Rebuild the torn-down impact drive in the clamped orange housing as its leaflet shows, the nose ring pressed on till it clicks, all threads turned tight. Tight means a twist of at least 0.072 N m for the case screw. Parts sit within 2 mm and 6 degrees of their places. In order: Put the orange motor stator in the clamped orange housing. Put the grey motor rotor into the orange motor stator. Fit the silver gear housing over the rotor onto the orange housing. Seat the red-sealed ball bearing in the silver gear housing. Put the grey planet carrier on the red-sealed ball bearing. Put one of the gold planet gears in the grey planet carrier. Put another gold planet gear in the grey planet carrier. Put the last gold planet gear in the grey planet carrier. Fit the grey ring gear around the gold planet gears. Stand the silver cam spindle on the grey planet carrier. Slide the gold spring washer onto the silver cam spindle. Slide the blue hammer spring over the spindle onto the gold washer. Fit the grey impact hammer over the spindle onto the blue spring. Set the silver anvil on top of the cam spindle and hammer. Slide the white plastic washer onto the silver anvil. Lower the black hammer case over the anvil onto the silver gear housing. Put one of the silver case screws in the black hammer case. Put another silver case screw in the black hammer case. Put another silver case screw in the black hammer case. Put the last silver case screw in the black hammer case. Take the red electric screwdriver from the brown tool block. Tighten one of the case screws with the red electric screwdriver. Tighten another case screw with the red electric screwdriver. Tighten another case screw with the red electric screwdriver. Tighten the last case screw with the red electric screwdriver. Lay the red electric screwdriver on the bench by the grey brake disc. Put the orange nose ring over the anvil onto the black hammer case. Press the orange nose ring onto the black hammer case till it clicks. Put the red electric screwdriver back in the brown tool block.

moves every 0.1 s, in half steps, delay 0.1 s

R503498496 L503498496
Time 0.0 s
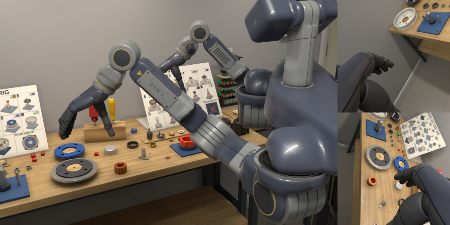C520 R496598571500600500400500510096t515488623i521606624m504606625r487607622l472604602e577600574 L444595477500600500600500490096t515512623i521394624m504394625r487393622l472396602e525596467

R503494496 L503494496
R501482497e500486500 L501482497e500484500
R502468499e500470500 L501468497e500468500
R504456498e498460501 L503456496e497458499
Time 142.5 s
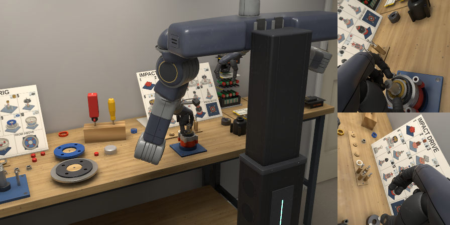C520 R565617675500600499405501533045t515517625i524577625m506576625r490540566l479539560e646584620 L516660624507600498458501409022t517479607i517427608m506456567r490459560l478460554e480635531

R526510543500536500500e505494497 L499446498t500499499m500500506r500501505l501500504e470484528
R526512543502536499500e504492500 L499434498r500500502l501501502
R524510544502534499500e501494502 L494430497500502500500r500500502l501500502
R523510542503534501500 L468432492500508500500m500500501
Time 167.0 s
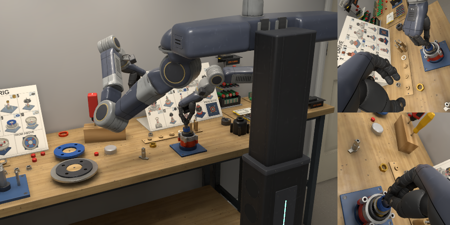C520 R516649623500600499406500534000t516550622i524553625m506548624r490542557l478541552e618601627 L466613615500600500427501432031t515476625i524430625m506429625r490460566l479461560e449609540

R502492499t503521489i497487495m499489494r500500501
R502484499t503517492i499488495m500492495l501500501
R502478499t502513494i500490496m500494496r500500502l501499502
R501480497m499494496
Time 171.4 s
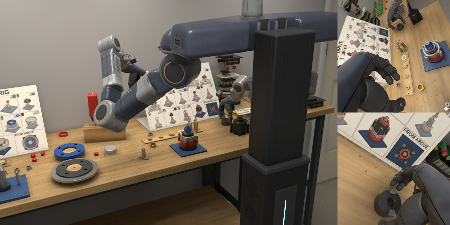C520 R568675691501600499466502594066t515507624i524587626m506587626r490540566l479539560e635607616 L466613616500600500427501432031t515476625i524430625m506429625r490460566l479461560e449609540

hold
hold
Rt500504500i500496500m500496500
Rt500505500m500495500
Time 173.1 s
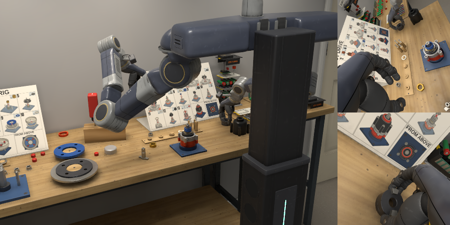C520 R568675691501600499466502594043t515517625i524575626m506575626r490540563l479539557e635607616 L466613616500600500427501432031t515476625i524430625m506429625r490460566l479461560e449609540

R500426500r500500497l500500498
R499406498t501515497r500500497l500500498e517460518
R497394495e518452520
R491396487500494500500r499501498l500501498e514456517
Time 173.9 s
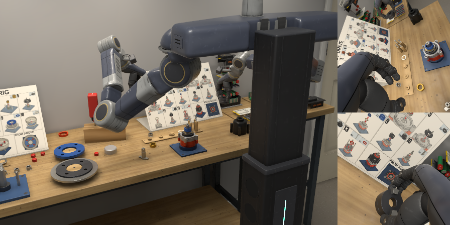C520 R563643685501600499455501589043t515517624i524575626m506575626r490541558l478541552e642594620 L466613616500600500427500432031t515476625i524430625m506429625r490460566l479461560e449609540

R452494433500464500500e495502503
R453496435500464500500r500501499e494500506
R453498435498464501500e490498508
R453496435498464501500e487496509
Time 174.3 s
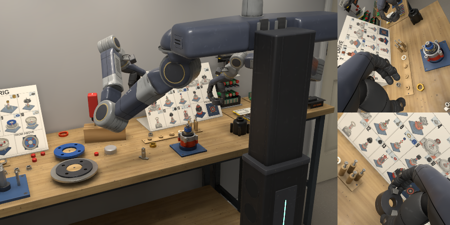C520 R552642671501600499432501573043t515517624i524575626m506575626r490542557l478542551e641594621 L466613616500600500427500432031t515476625i524430625m506429625r490460566l479461560e449609540

R453494432500462500500e483496511
R453496432500464500500e480498513
R453496435498464501500e475498516
R453496435498464501500e471496518
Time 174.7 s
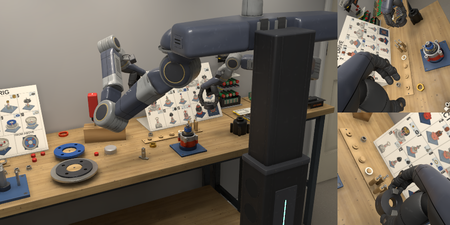C520 R541642656502600499414502551043t515517624i524575626m506575626r490542556l478542551e639593623 L466613616500600500427500432031t515476625i524430625m506429625r490460566l479461560e449609540

R453496435500464500500
R453494435500464500500
R454494434500464500500
R454496434500464500500
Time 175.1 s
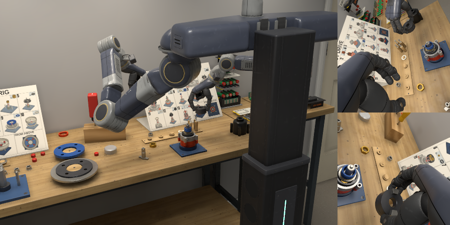C520 R530641643502600499403502526043t515517624i524575626m506575626r490542556l478542551e632593627 L466613616500600500427501432031t515476625i524430625m506429625r490460566l479461560e449609540

R454496434498464501500e453498519
R456496437498466501500e453494519
R462496448500472500500e456494515
R472496461500480500500e465498510
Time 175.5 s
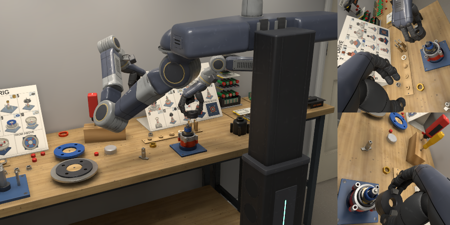C520 R520641629502600499400502498043t515517624i524575626m506575626r490542556l478542551e622592631 L466613616500600500427501432031t515476625i524430625m506429625r490460566l479461560e449609540

R486496478498488501500e482500505
hold
hold
hold
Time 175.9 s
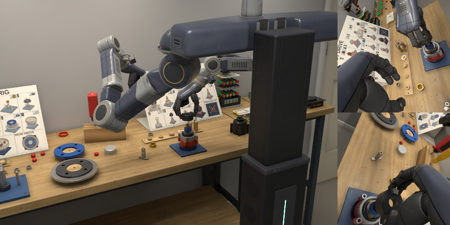C520 R516641623502600499401502488043t515517624i524575626m506575626r490542556l478542551e618592632 L466613616500600500427501432031t515476625i524430625m506429625r490460566l479461560e449609540

hold
hold
R504498498
hold
hold
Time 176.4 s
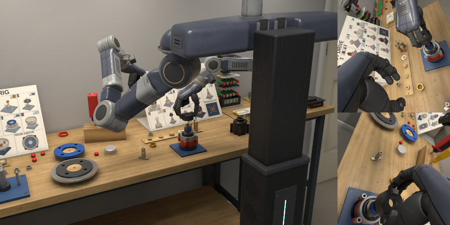C520 R516641623502600499401502488043t515517624i524575626m506575626r490542556l478542551e618592632 L466613616500600500427501432031t515476625i524430625m506429625r490460566l479461560e449609540

hold
R498508496504502498500
R495518496506504499500
R497522495504502500500
R500524496
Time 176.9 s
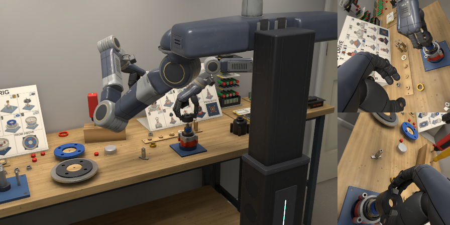C520 R515643623503600501401503490043t515517624i524575626m506575626r490542556l478542551e617593632 L466613616500600500427501432031t515476625i524430625m506429625r490460566l479461560e449609540

R503526496502500499500m500491497r500501500
R504530495
R504528498
R504520498
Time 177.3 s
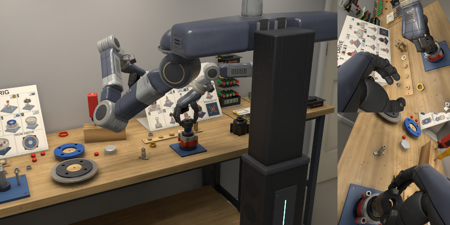C520 R515650623504600502401504490043t515517624i524574626m506575625r490543556l478542551e617596631 L466613616500600500427501432031t515476625i524430625m506429625r490460566l479461560e449609540

R504510498
hold
hold
Rt500511498i500495499m500494498 L503520494500490500500
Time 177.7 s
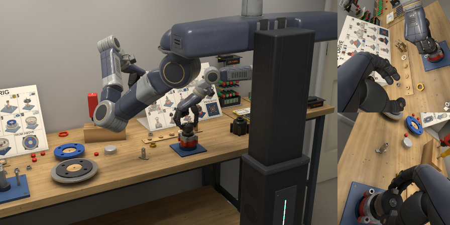C520 R516653623503600502401504490043t515517624i524574626m506575625r490543556l478542551e617598630 L466613616500600500427501432031t515476625i524430625m506429625r490460566l479461560e449609540

Rt500504500i500498500m500498500 L504542486500480500500
Rt500499500i500501500m500501500 L506556481500472500500
R501498497t500498500i500502500m500502500 L506564481500468500500
Rt500497500i500504500m500503500 L506570481500466500500
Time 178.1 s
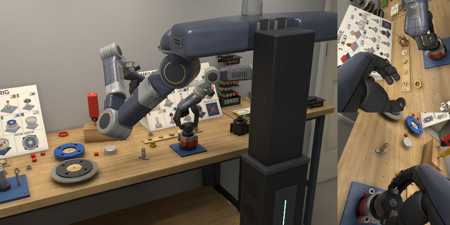C520 R516653623503600502401504490045t515515625i524575626m506576625r490543556l478542551e617598630 L466621613501600500436500423031t515476625i524430625m506429625r490460566l479461560e453616535

R502496499t500496500i500504500m500504500 L507570480500466500500
R502492499t500495500i500508500m500507500r500499502l500498504 L507570480500466500500
R502486499t500497500i500506500r500498506l500499503 L506570481501466502500
R502466499r500499504l501498505e499478510 L506568481501464502500
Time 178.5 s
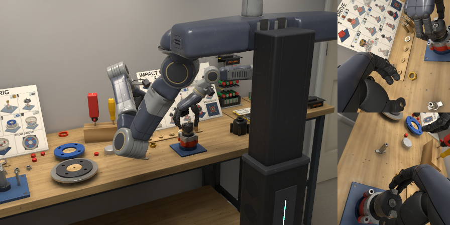C520 R516652623504600502401504490055t515511625i524581626m506581625r490543557l478541551e617597630 L467637609501600500459501409031t515476625i524430625m506429625r490460566l479461560e467628525

R506446503e503468514 L507568480500466500500e586536466
R526440522r500500502l500500502e524470507 L507568480500468500500
R548442542498500501500l500500502e547472499 L506564481498468501500
R562444555r500500502 L506552483498472501500
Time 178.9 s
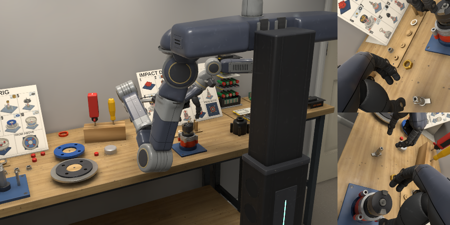C520 R518642625504600502401504490060t515509625i524584626m506584625r490541561l479539556e619592632 L468653605501600501484501401031t515476625i524430625m506429625r490460566l479461560e488637517

R569448558498500501500i500499500r500500502l500500502 L507540487501480502500
R569448558498498501500r500500502l500500502 L502522492501490502500
R566450557498498501500e545478487
R564450558r500499501e539476488
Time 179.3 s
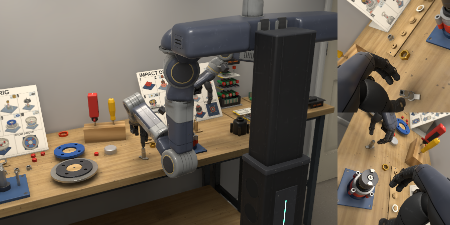C520 R533630638502600501401502489060t515509624i524584626m506584625r490541564l478539559e632587629 L469662603500600501499501400031t515476625i524430625m506429625r490460566l479461560e504639516

R564450558497500499500r500499501e533478489
R563450557e525482491
R561454553498498501500r500500501e523480492
R551462543
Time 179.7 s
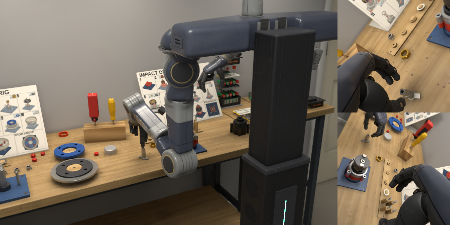C520 R547619651501600500401501489059t515509625i524583626m506584625r490540565l478539559e640583626 L469662603500600501499501400031t515476625i524430625m506429625r490460566l479461560e504639516

R538470532
R519482514
hold
hold
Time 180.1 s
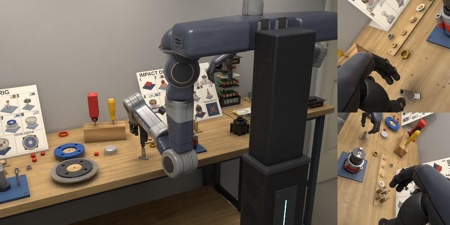C520 R555613658501600499401501488059t515509625i524583626m506584625r490540566l478539559e643580625 L469662603500600501499501400031t515476625i524430625m506429625r490460566l479461560e504639516

R499500498 L501500497
hold
Rt500491500i500509500m500509500 L499514498
Rt500489500i500512500m500511500 L497538499
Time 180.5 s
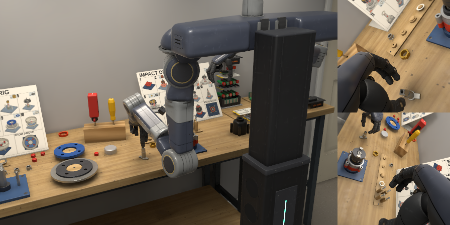C520 R555613658501600499401501488059t515509624i524583626m506584625r490540566l478539559e643580625 L469662603500600501499501400031t515476625i524430625m506429625r490460566l479461560e504639516

L499550498
L499548498
L501534497
Rm500501500 L501514497
